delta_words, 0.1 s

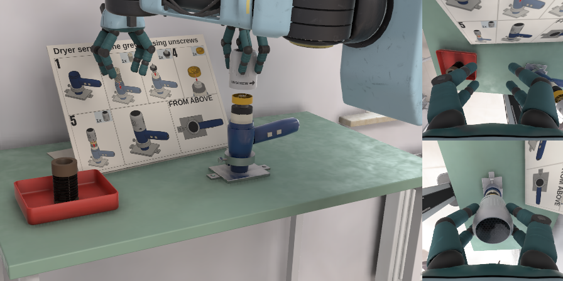R 76 231 1203, 0 100 0, -41 0 91, 42, tips 19 -29 130, 19 29 131, -19 30 131, -19 -29 131. L -173 241 1176, 0 100 0, 83 0 56, 51, tips 19 34 131, 19 -33 131, -19 -33 131, -19 33 131. Base. Camera 477, 1 32 95, 100 -3 0

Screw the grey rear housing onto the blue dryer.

R right 1 down 7 near 1 close 15t500511497i500481495m500481495r500517495 L right 0 tipaway 0 close 1t500500500i500500500m500500500r500500500 B500500500
